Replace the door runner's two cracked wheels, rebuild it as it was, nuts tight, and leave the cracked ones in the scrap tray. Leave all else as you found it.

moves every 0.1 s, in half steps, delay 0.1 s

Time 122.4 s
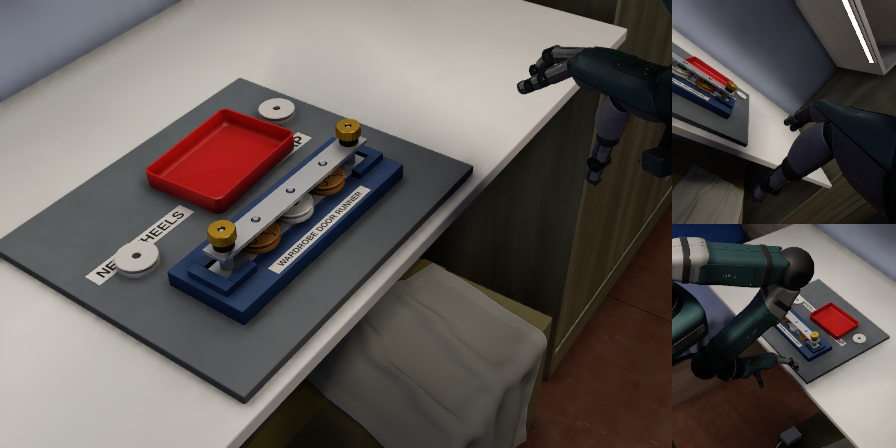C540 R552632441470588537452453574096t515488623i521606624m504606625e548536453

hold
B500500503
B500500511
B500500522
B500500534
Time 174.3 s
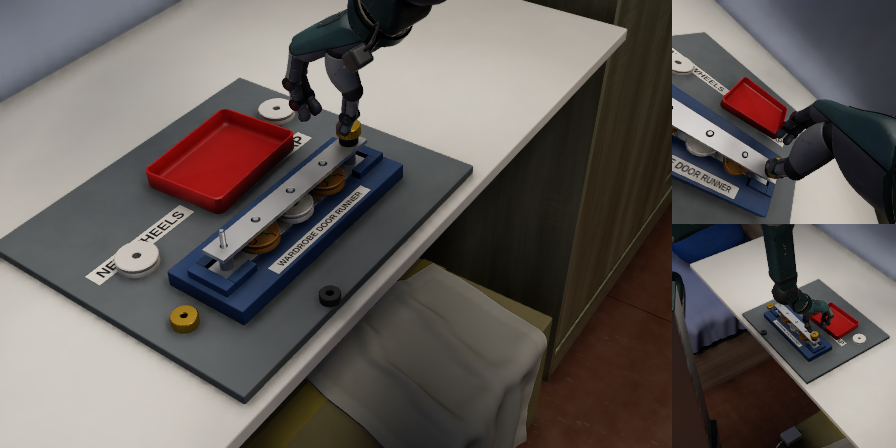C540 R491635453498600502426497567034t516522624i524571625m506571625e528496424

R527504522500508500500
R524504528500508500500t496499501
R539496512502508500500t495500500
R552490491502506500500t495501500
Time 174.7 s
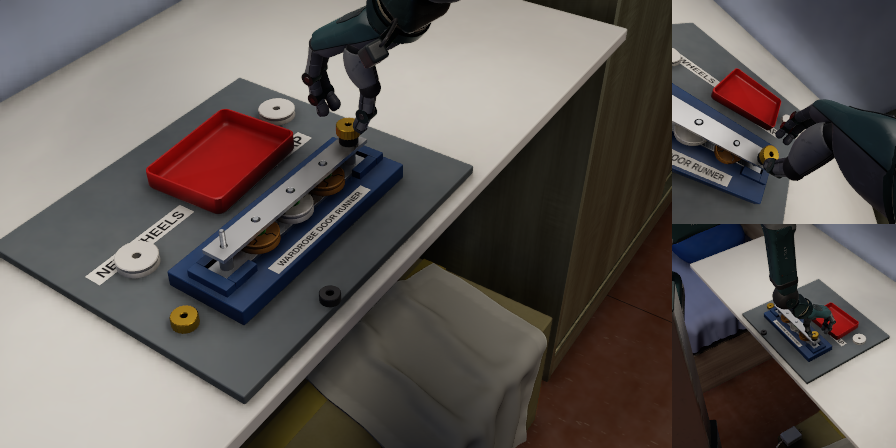C540 R496635456498600502430497571035t518521624i524571625m506571625e530496427

R533498482t498501500
R502510486500498500500t501501500
R482514485500494500500
R474506480500492500500
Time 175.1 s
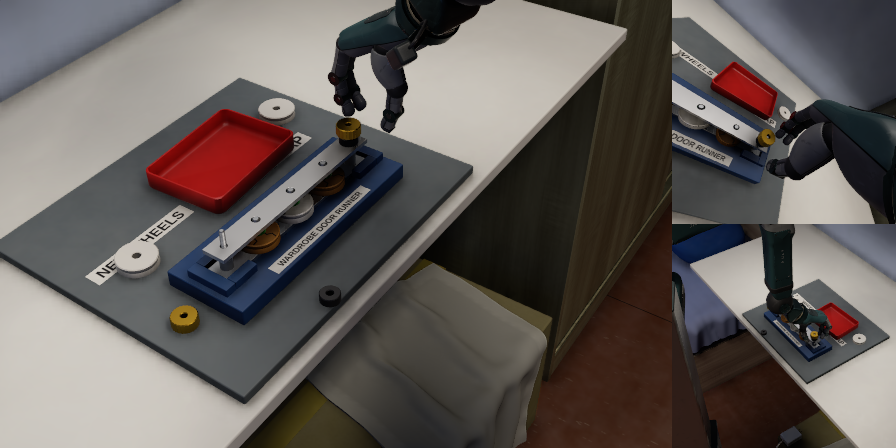C540 R502635454498600503431497572034t514522624i524571625m506571625e531496428

R472504466500490500500t501500500
R469502461500488500500
R457492490
R448484523
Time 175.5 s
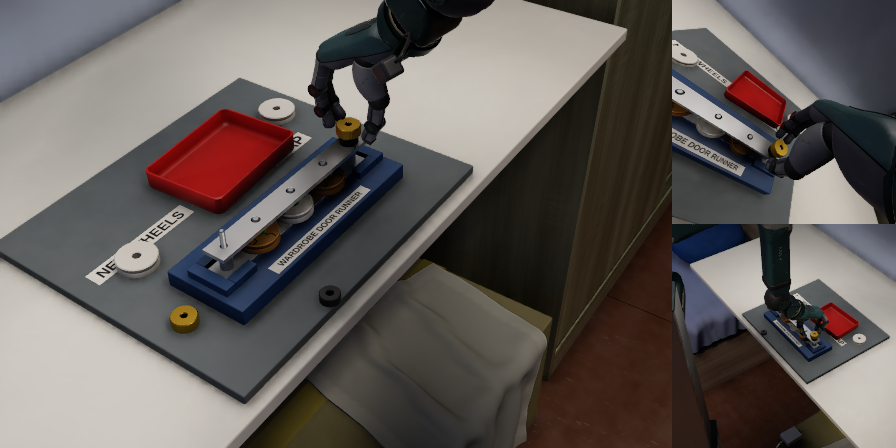C540 R496635448497600503426496567035t515522624i524571625m506573625e527496424

R468494530498500500500
R502510514498502500500
R525514508500506500500
R531506512500506500500
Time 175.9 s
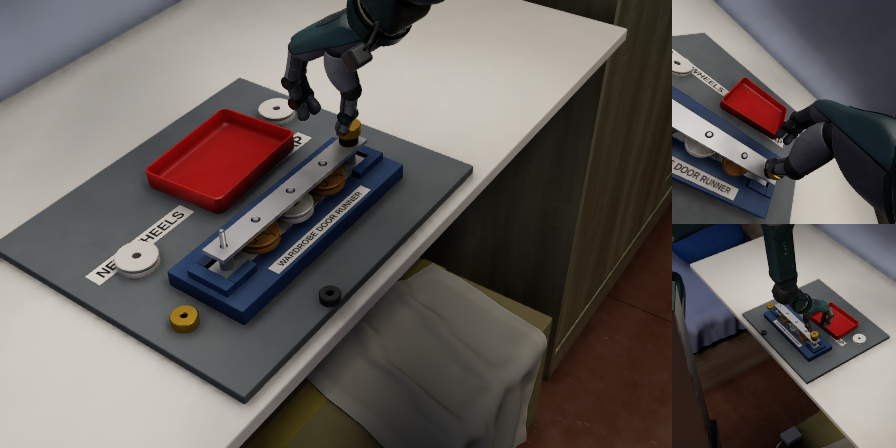C540 R491634453498600502426497567034t516522624i524571625m506571625e528496424

R527504522500508500500t496499500
R524502528500508500500
R537494511500506500500t494501500
R552488491502506500500t495503500
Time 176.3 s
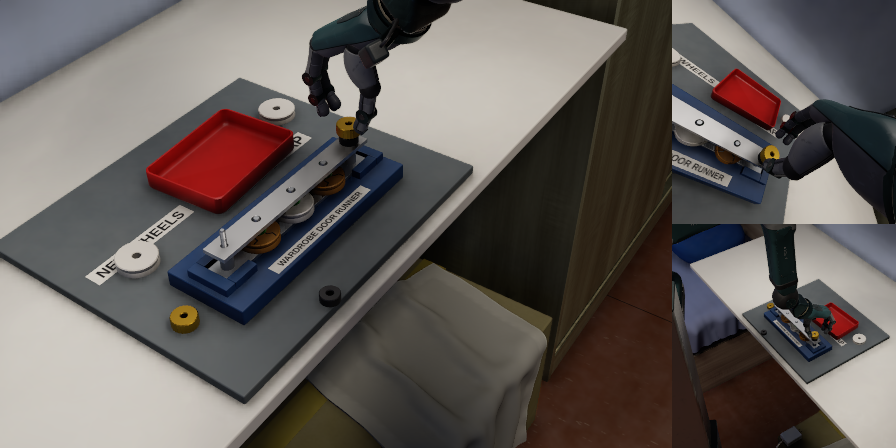C540 R496635456498600502430497571036t518520624i524571625m506571625e530496427

R535498483502502500500t499501500
R502512486500498500500t501501500
R480516485500494500500t502500500
R474506480500492500500
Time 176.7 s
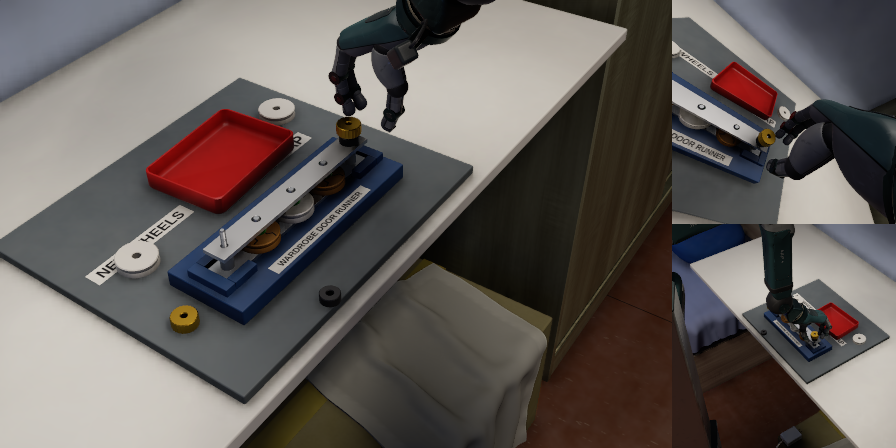C540 R502635454498600503431497572034t514522624i524571625m506571625e532495428

R472504466500490500500
R469502461498488498500
R455494490
R448482523
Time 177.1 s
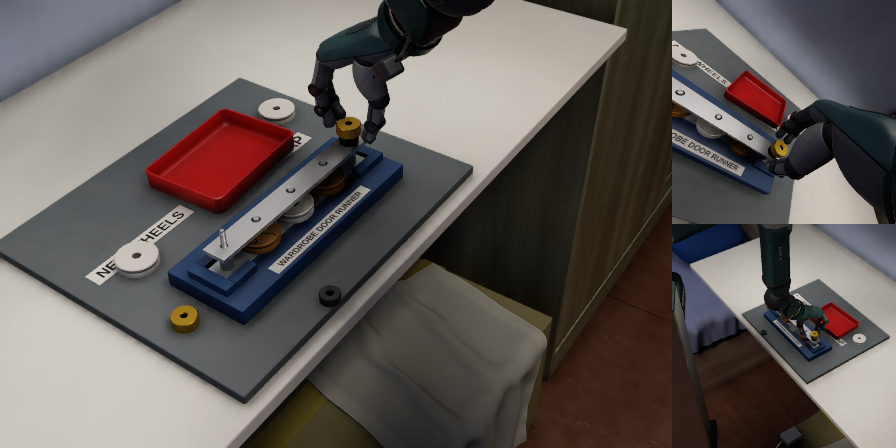C540 R497635449497600503427496568035t515522624i524571625m506573625e528496424

R460482529
hold
hold
hold
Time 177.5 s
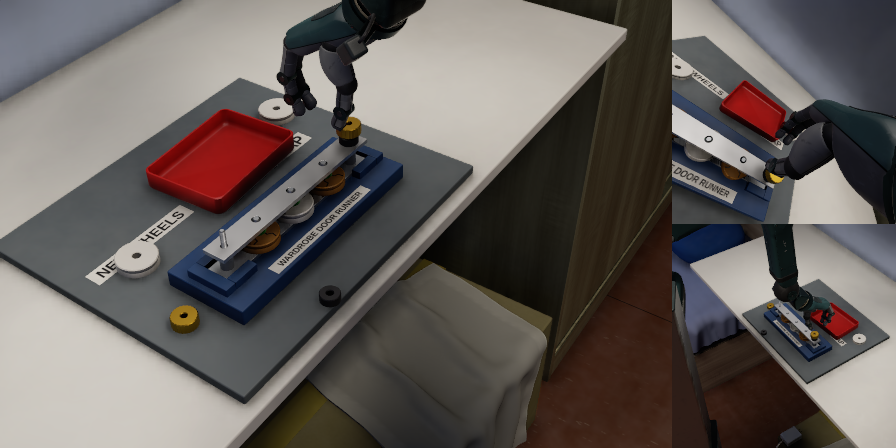C540 R489632453498600502426497567034t515522624i524571625m506571625e527494423

hold
R510512499
R520520501502502502500
R527518506502506502500
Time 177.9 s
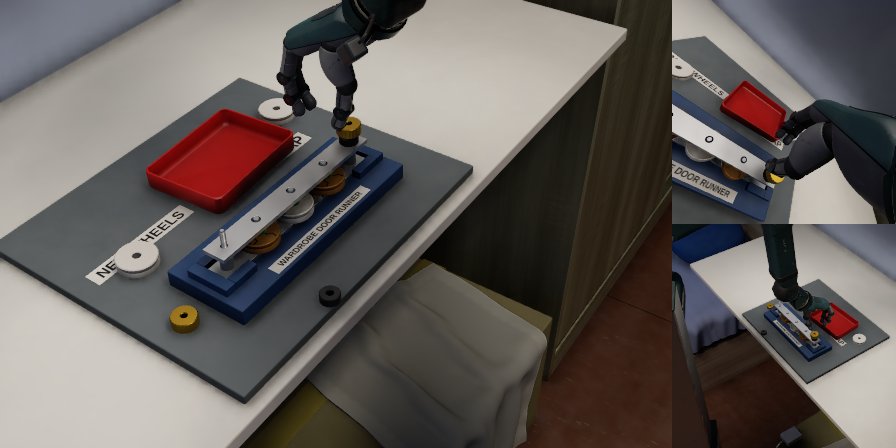C540 R491634452498600502426497567034t515522624i524571625m506571625e528496424

R531508512500508500500
R527504522500508500500
R524502528500508500500t496499500
R537494513500506500500t495500500
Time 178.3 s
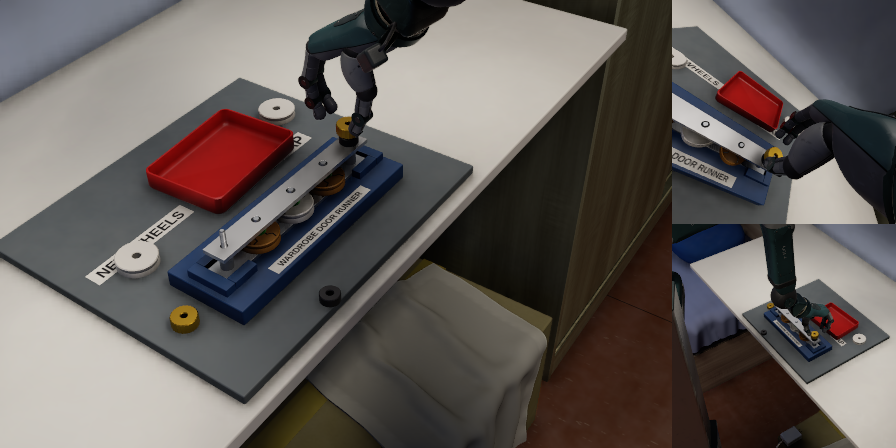C540 R495635454498600502429497570034t518522624i524571625m506571625e529496426

R549490493500506500500t495501500
R533498482500502500500t498501500
R504510486500498500500t501501500
R482514485500494500500
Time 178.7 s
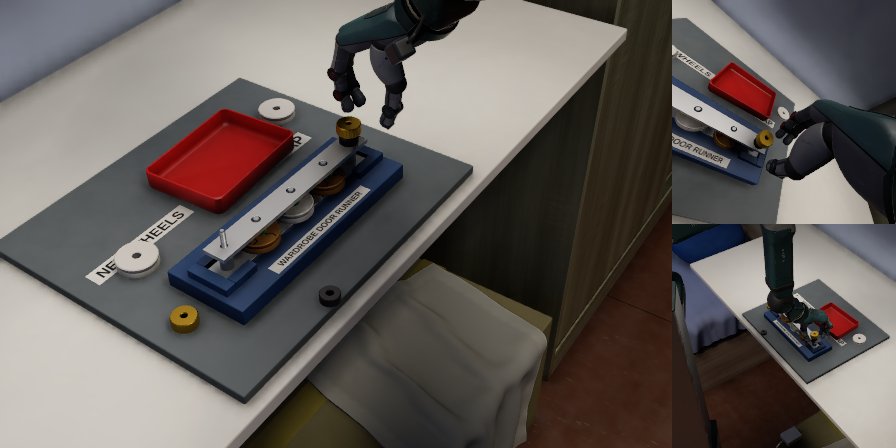C540 R503634454498600502432497573034t513522624i524571625m506571625e532494428

R474508480500492500500
R472506466500490500500
R471504460500488498500
R475496478
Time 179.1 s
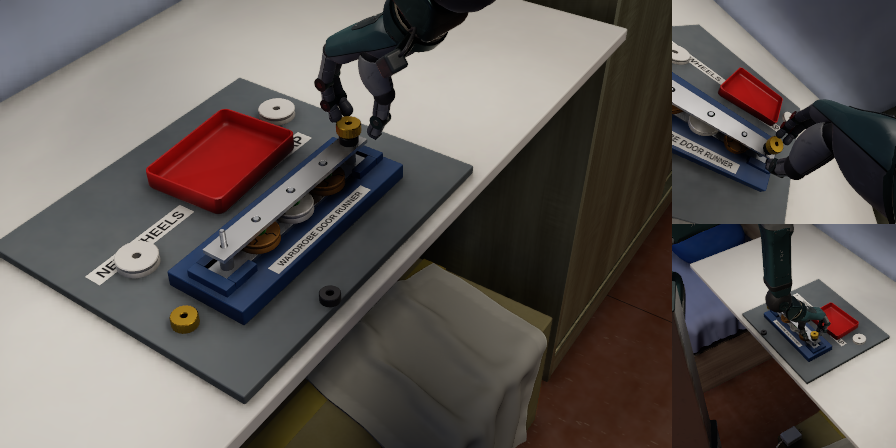C540 R498635451497600503428496570034t515522624i524572625m506572625e529496426

R484488500
R491488509
R495492505
hold
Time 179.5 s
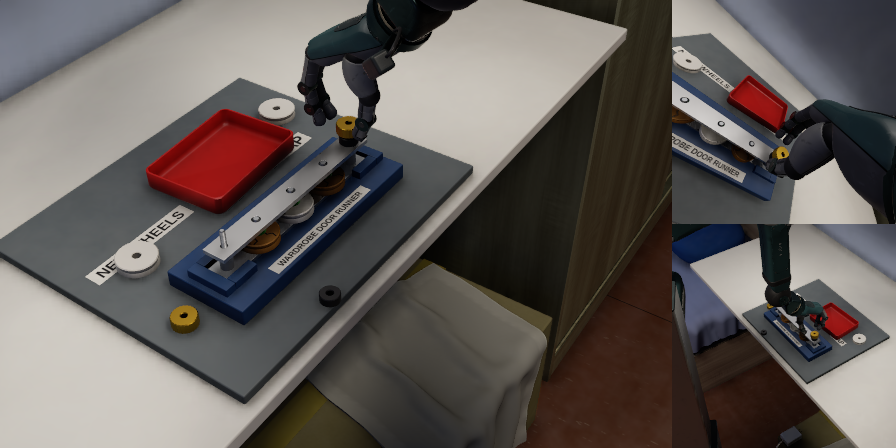C540 R495633449498600503426496567034t515522624i524571625m506571625e528494424

hold
R510504514488528514500
R520508527476554527500
R521512523473560535500
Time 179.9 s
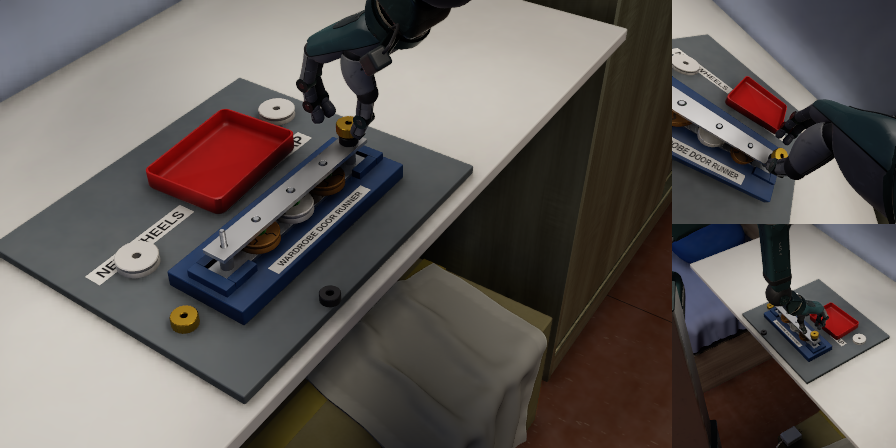C540 R495633450495600500430496572034t515522624i524571625m506571625e528494424

R512514512479552535500
R508516501486538528500
R506514501491524521500t500505500i500495500m500495500
R504508501496512512500
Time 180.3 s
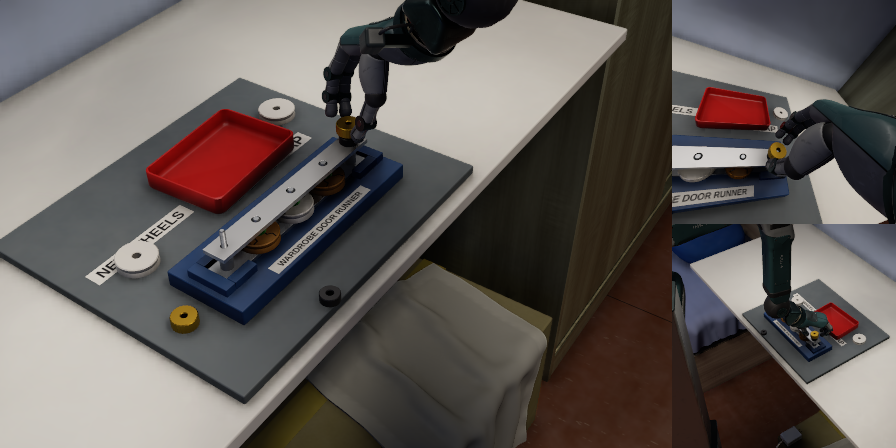C540 R497636452470595491462497592034t515522624i524571625m506571625e530500428

Rt500505500i500495500m500495500
R500500500500500500500t500505500i500495500m500495500
R500500500i500495500m500495500
Rt500499500i500497500m500500499
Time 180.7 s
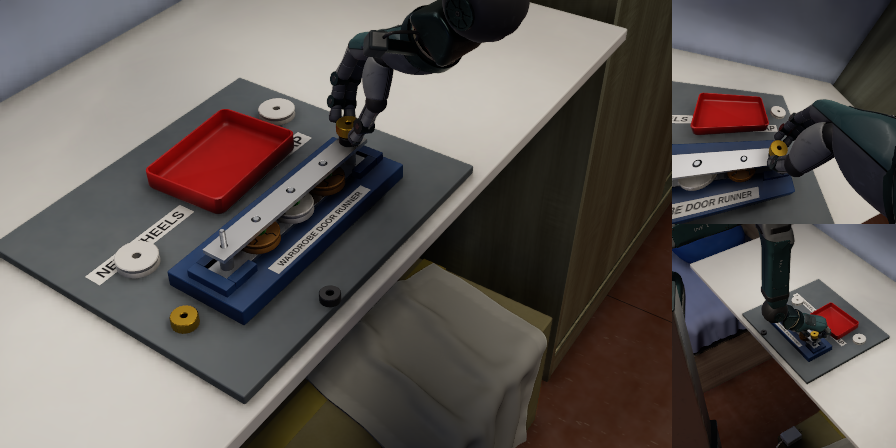C540 R497637453465593491467496594023t515527625i524565626m506565626e530502429

Rt501504499m500498499
Rt501509497i499497498m500497498
R500500498501496496500t501509498i499497499
R496500499509478481500i499496499m500496499
R492498499519456466500
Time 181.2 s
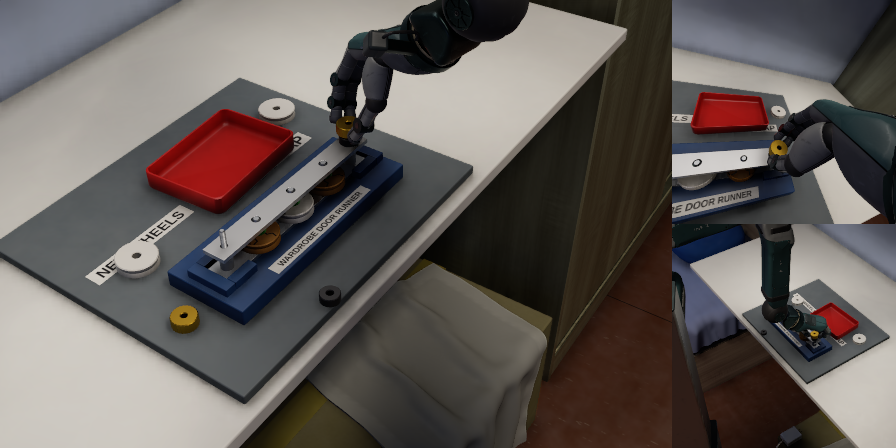C540 R497637452466594491466497594021t515529624i524565625m506565625e530502429

R492498497526442459500
R492498497528438459500t499508498
R493498495531438464500
R495496493535438469500
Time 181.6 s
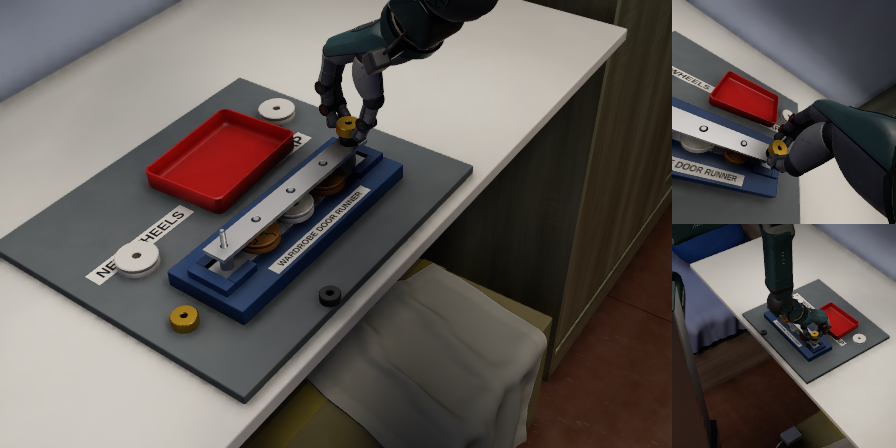C540 R497637452493600499434496575021t516528624i524564626m506565625e529498427

R497496492540438473500t499509498m500495498
R497494492542442478500t499507498m500496498
R499496496528462486500t499509498m500495498
R500496498t499510498i499495499
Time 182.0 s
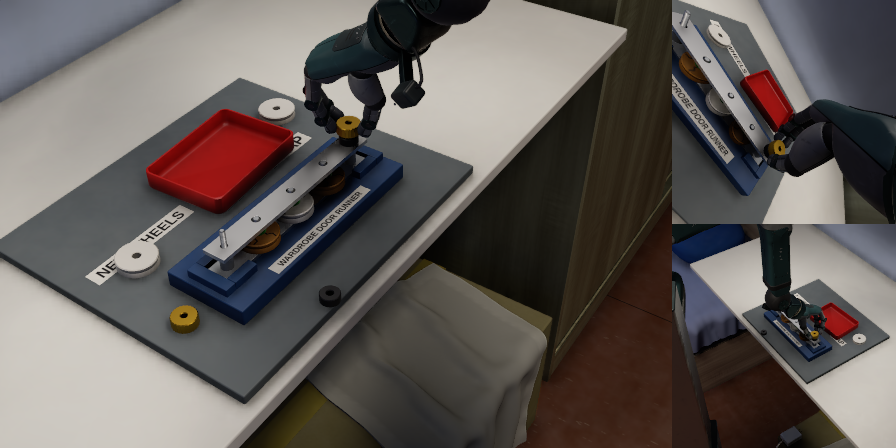C540 R497636452508595529407496536021t516528624i524564625m507565626e527498424

Rt500511497m500494497
R502498500500500500500
Rt499511497
R502502500
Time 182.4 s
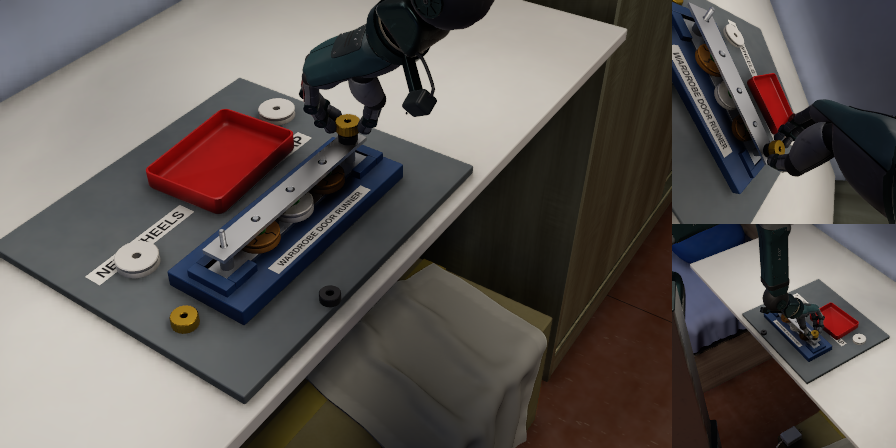C540 R497636452508595532406497533021t516529624i524564625m507565626e527498424

R502506500t499508498i500496499m500496498
R500506500t500503500i500499500m500499500
Rt500499500i500501500m500501500
Rt501497500i500504500m500503500
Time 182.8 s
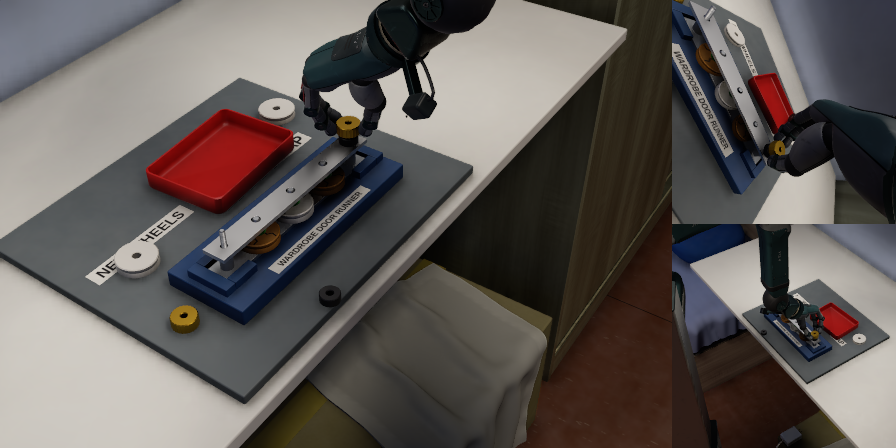C540 R496636452508595532406497533022t515527625i524564625m507565626e527499424

Rt501496499i500506500m500505499
Rt500495499i500507500m500506499
R502500502t500497500i500504500
Rm500502500
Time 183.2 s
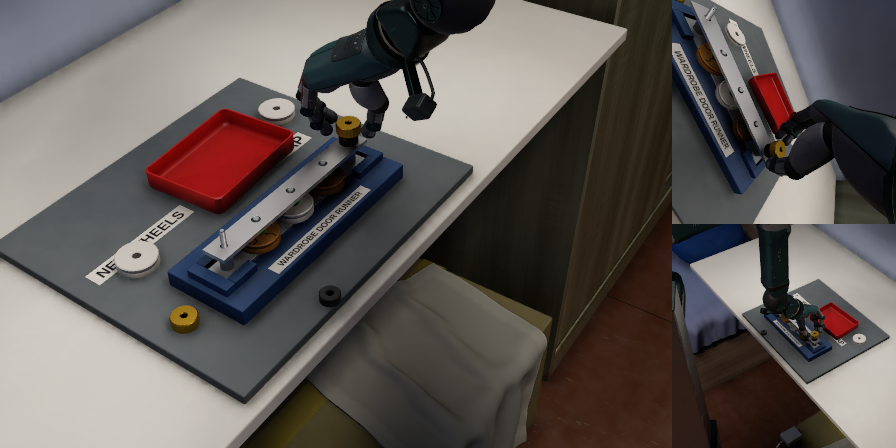C540 R497637452508595532406497533032t516523624i524570625m507571625e527499424

R500500500498504502500
R499500504482524510500m500499500
R501498506465546517500
R503498508460560525500
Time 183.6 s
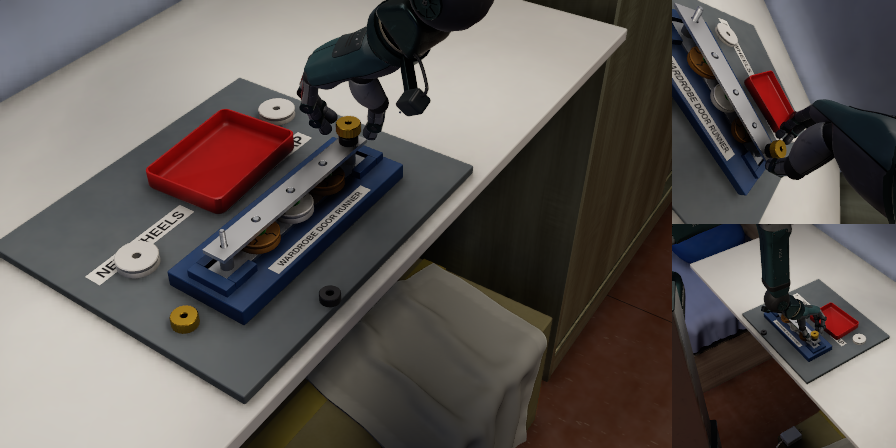C540 R497637452506598519413496548034t516522625i524571625m507571625e528498425

R505498509462562529500
R505500507465562531500
R507500505469562536500
R510502501472560541500
